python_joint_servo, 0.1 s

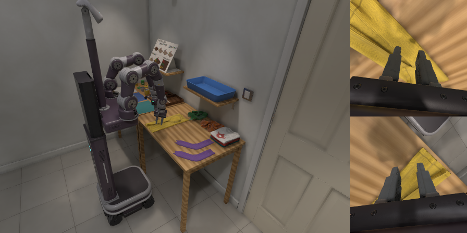R joints -10 10 59 97 34 18 -76, 331 -101 110, -6 17 -98, -79 59 15, 31. L joints -12 25 43 94 24 13 -63, 418 90 109, 8 -11 -99, 79 61 0, 29. Torso joints 742. Base. Camera -293 -1295 951, 47 72 -50, 84 -54 2
right.servo_j([-0.176, 0.179, 1.026, 1.697, 0.598, 0.319, -1.327])
right.gripper.move(0.031)
left.servo_j([-0.214, 0.440, 0.742, 1.640, 0.419, 0.230, -1.101])
left.gripper.move(0.029)
torso.move(0.742)
base.move(0.000, 0.000, 0.000)

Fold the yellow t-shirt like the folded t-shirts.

right.servo_j([-0.197, 0.172, 1.017, 1.717, 0.537, 0.285, -1.337])
left.servo_j([-0.165, 0.351, 0.841, 1.662, 0.474, 0.226, -1.292])
